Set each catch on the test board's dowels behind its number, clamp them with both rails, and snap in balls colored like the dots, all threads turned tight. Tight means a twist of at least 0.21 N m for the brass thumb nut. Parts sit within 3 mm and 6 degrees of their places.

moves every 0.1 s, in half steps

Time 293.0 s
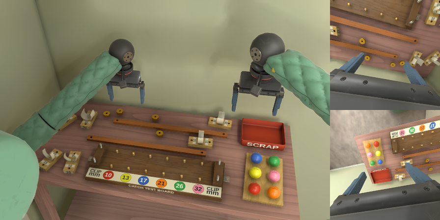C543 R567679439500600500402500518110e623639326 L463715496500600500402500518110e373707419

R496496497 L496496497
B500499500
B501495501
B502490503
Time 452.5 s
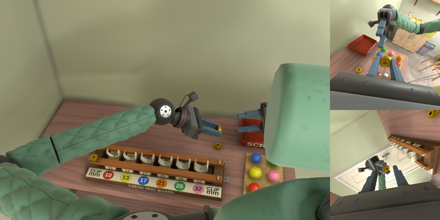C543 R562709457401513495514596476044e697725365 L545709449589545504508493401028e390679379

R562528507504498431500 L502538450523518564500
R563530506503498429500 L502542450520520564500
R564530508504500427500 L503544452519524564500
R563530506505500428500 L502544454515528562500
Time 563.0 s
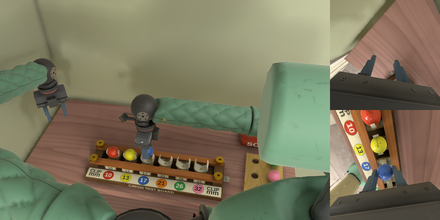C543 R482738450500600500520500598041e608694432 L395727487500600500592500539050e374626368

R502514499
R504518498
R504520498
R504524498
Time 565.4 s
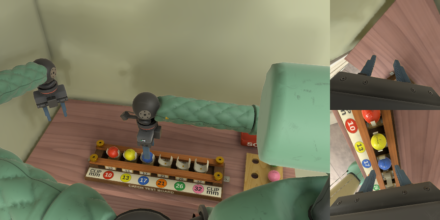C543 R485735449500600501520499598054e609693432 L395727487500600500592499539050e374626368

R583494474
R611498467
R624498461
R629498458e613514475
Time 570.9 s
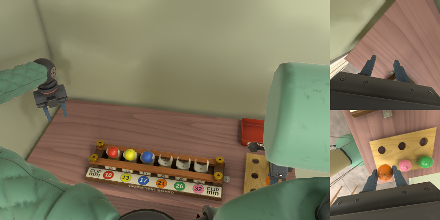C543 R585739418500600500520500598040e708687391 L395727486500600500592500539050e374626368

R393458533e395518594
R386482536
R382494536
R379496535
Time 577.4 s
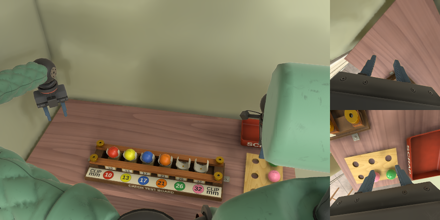C543 R589737450499600500520500598056e705682398 L395727487500600500592500539050e374626368

R581544502
R549532500
R522516500
hold
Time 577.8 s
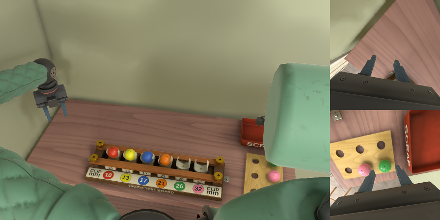C543 R600745450500600500520500598056e712681391 L395727487500600500592500539050e374626368

hold
hold
hold
hold
R503506496500498500497
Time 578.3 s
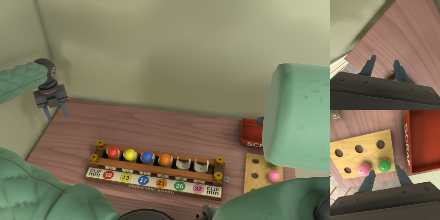C543 R601745450500600500520500598056e712681390 L395727487500600500592500539050e374626368

R502516495
R500530496
R501536497
R502532499
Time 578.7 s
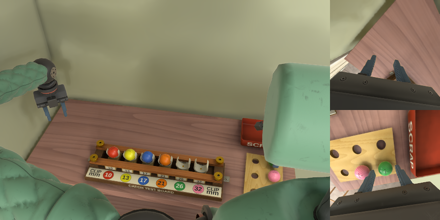C543 R600751450500600500519500598056e712684390 L395727487500600500592500539050e374626368

R502522499
R501510497
hold
hold
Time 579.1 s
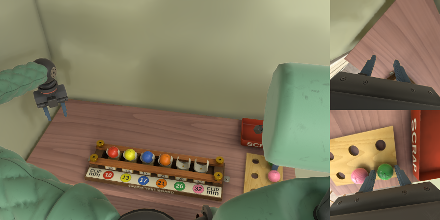C543 R600754450500600500519500598053e711685389 L395727487500600500592500539050e374626368

R504498498500500500479
hold
hold
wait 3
R502486499
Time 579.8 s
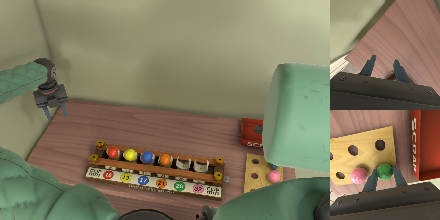C543 R600754450500600500519500598041e711685389 L395727487500600500592500539050e374626368

R499470498
R487440497
R469416495
R434416493
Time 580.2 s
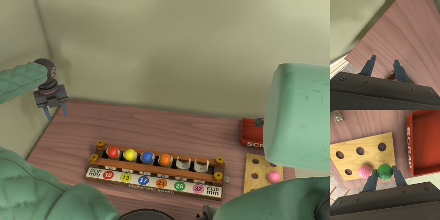C543 R597743450500600500519500598041e710682392 L395727487500600500592500539050e374626368

R401432489e426504575
R380460488
R374484489
R370496486
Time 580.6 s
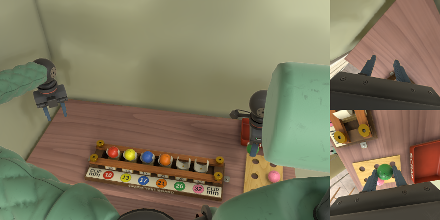C543 R573734448500600500519500598041e693685407 L395727487500600500592499539050e374626368

R368496485
R369496484
R370498486
R370496486
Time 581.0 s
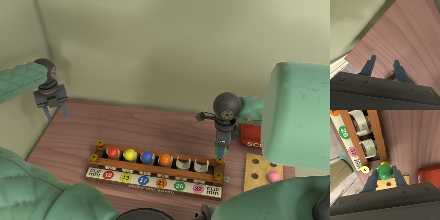C543 R544734445500600500519500598041e667692420 L395727487500600500592500539050e374626368

R373496487
R385496488
R405498489
R438504493
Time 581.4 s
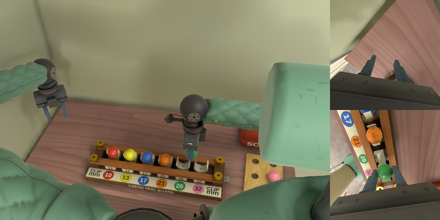C543 R519734443500600500519500598041e644694428 L395727487500600500592499539050e374626368

R471510495
R494514496
R501516497
hold
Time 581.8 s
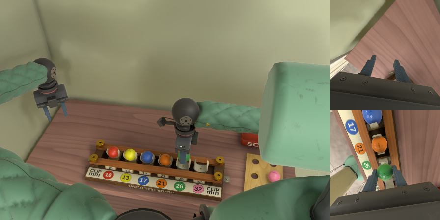C543 R515737443500600500519500598041e640696428 L395727487500600500592500539050e374626368

hold
hold
R501498497
hold
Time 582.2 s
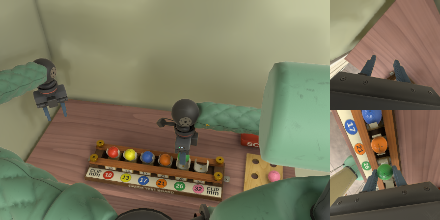C543 R515738443500600500519500598041e640696428 L395727487500600500592499539050e374626368

hold
hold
R502502499
R502508499
R502514499
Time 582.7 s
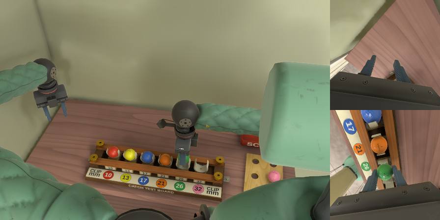C543 R515739443500600500519500598041e640696428 L395727487500600500592500539050e374626368

R502518499
R501520497
R501526497
R501532497
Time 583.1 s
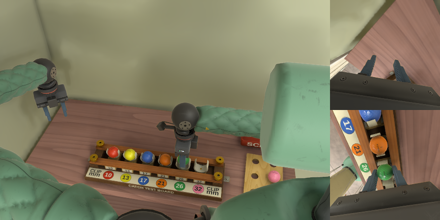C543 R515742443500600500519500598041e640697427 L395727486500600501592500539050e374626368

R501534497
R502524499
hold
R501508497
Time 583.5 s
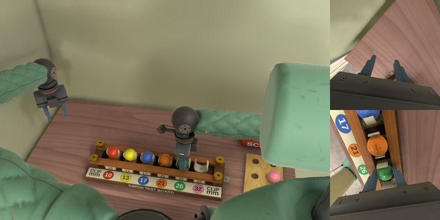C543 R515746443500600500519500598041e640699426 L395727487500600500592500539050e374626368

hold
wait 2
R501504497500500500513
hold
hold
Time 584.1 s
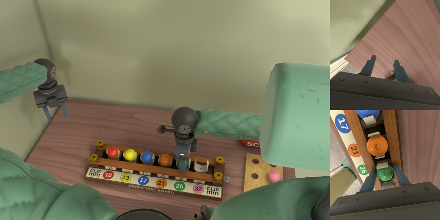C543 R515746443500600500519500598054e640699426 L395727487500600500592500539050e374626368

hold
R503490496
R503478496
R504460498
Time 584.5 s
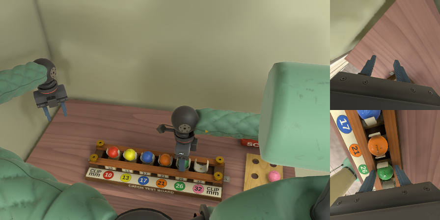C543 R515744443500600500519500598054e640699426 L395727487500600500592500539050e374626368

R504442498
R512444496
R527464496
R555486493e541502489
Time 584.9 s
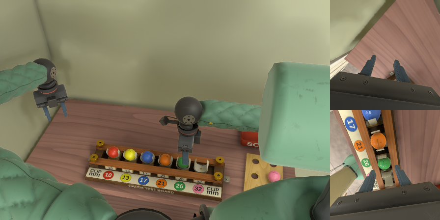C543 R519735443500600500519500598054e642694428 L395727487500600500592499539050e374626368

R586494489
R611498485
R623498483500502500500
R625498483500502500503
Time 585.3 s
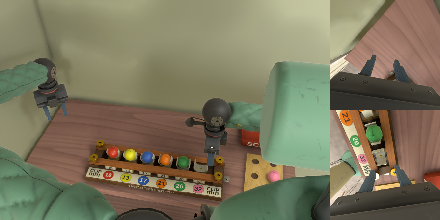C543 R542735440500600500520500598054e663694421 L395727487500600500592500539050e374626368

R628498483
R625498483
R628498483
R626504484
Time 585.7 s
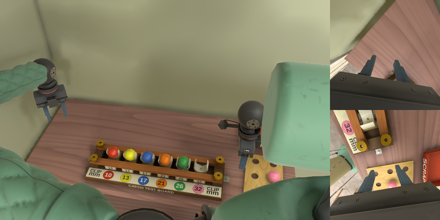C543 R569735436500600500520500598057e689689409 L395727487500600500592499539050e374626368

R629512485
R617526484
R603540487
R575542490
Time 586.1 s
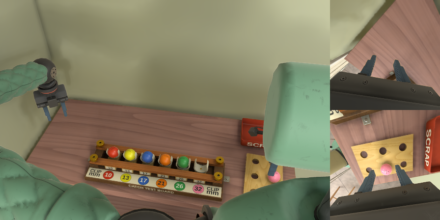C543 R591740434500600500520500598057e710683392 L395727487500600501592500539050e374626368

R541528493
R518514496
hold
hold
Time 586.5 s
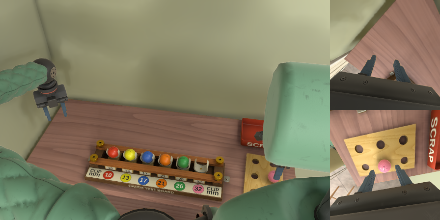C543 R596745433500600500520500598057e714683387 L395727487500600500592499539050e374626368

R502498499
R504498498
hold
hold
hold
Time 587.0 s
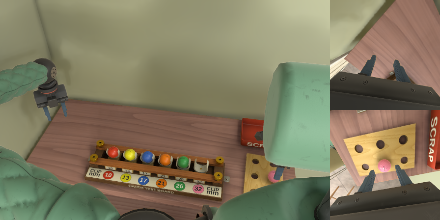C543 R596745433500600500520500598057e714683387 L395727487500600500592500539050e374626368

hold
hold
R499498498
hold
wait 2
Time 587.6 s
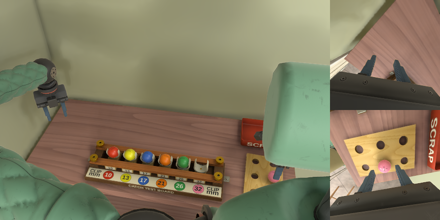C543 R596745433500600500520500598057e714683387 L395727487500600500592500539050e374626368

R501506497
R500516496
R500530496
R501536497
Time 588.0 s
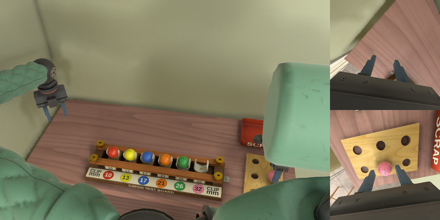C543 R596750433500600500520500598057e713684387 L395727487500600500592500539050e374626368

R503532496
R503522496
R502510499
R502502499
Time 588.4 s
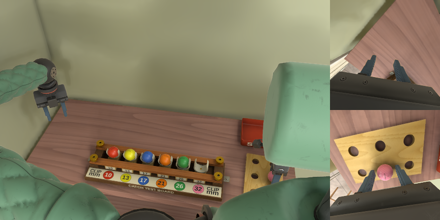C543 R596754433500600500520500598057e713687386 L395727487500600500592500539050e374626368

hold
R501498497500500500476
hold
hold
hold
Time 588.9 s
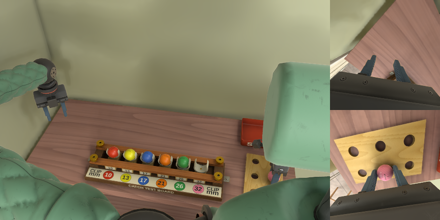C543 R596754433500600500520500598041e713687386 L395727487500600500592500539050e374626368

hold
hold
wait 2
R502488499
R502474499
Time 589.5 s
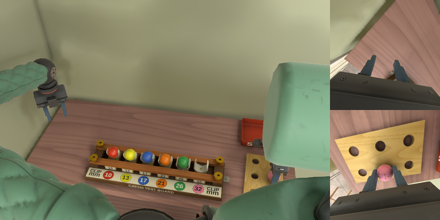C543 R596753433500600500520500598041e713687386 L395727487500600500592500539050e374626368

R493446499
R478424500
R448420503
R421430508e432504574
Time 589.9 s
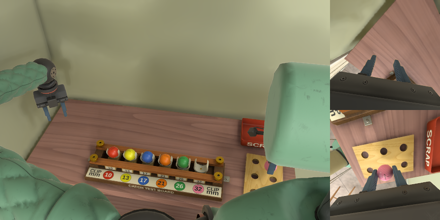C543 R587738433500600500520500598041e709684392 L395727486500600500592500539050e374626368

R396454511e408518586
R385480512e393530582
R378494511e384534577
R377496509
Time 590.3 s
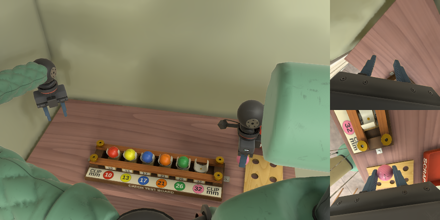C543 R562734437501600499520500598041e688689409 L395727487500600500592500539050e374626368

R382496509
R384496509
R394498508
R410498507
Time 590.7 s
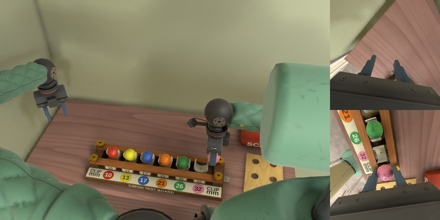C543 R538734439501600500520500598041e665694421 L395727487500600500592500539050e374626368

R438504506
R466512503
R488516499
R498514496
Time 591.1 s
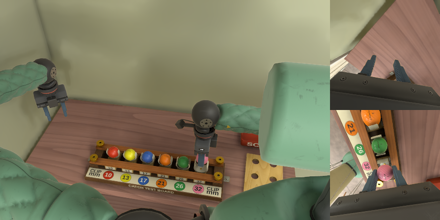C543 R531737440500600500520500598041e655695424 L395727487500600500592500539050e374626368

hold
R502500499
hold
hold
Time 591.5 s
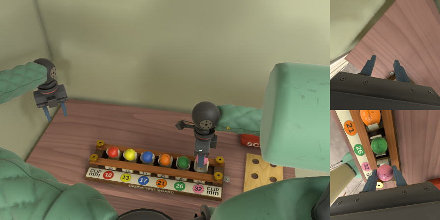C543 R531738440500600500520500598041e655696423 L395727487500600500592500539050e374626368

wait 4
R503496496
hold
hold
R504498498
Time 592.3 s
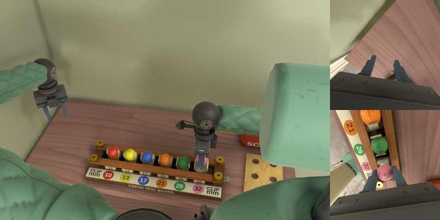C543 R531738440500600500520500598041e655696423 L395727487500600500592500539050e374626368

hold
hold
R501502497
R501506497
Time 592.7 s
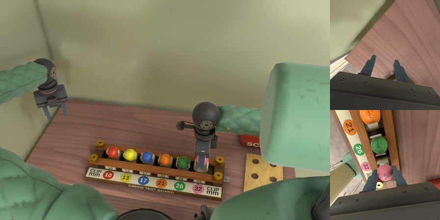C543 R531739440500600500520500598041e656696423 L395727487500600500592500539050e374626368

R501512497
R501518497
R503524496
R505528497
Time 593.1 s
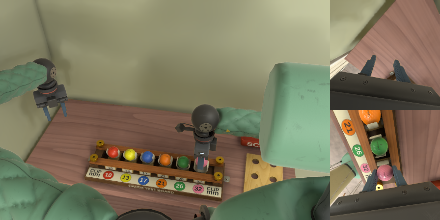C543 R531741440500600500520500598041e655697423 L395727486500600501592499539050e374626368

R504534498
R504534498
R504526498
hold
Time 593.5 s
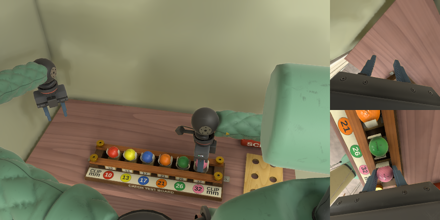C543 R531744440500600500520500598041e655698422 L395727487500600500592500539050e374626369

hold
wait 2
R505516497500500500510
R505516497500500500509
hold
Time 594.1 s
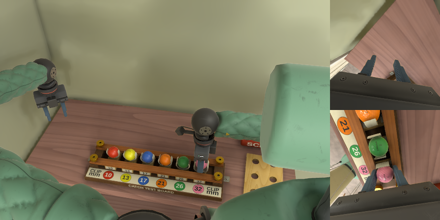C543 R531746440500600500520500598051e656699422 L395727487500600500592500539050e374626369

hold
R501484497
R502462495
R502444495
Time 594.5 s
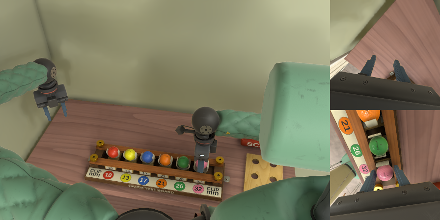C543 R531744440500600500520500598050e656698422 L395727487500600500592500539050e374626368

R505440497
R504452498
hold
R502494499
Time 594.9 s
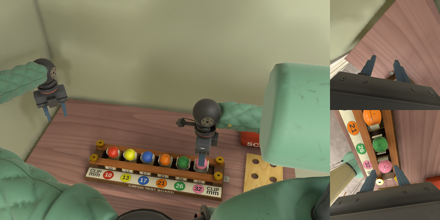C543 R531735440500600500520500598050e656694424 L395727487500600500592500539050e374626368

hold
R503496496500500500466
hold
hold
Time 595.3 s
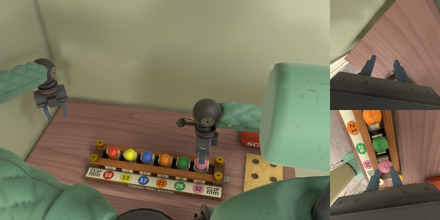C543 R531735439500600500520500598029e656694424 L395727487500600500592500539050e374626368

R502498499
hold
hold
R501502497
